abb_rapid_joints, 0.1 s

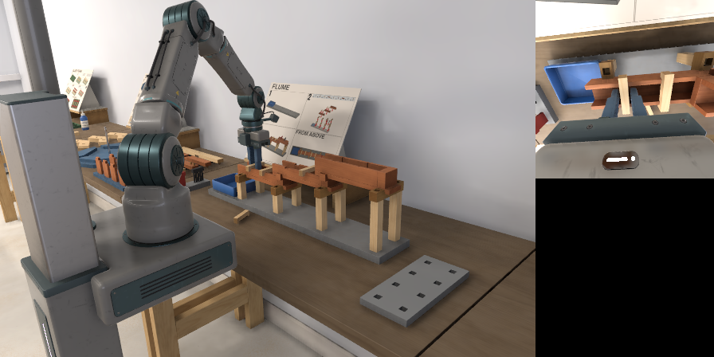R joints -38 39 -14 97 13 45 18, 537 252 132, 0 0 -100, -1 -100 0, 21. Torso joints 575. Base. Camera -329 -837 548, 61 73 -32, 75 -66 -5
MoveAbsJ [-38.0,39.4,-14.2,96.9,12.9,45.0,18.3], vmax, fine, tool0;
g_MoveTo 20.5;
Set_torso [575.2];
Set_base [0.0,0.0,0.0];

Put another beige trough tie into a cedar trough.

MoveAbsJ [-38.0,39.4,-14.2,97.0,12.9,45.0,18.4], vmax, fine, tool0;
g_MoveTo 23.9;
Set_base [-0.1,0.0,0.0];
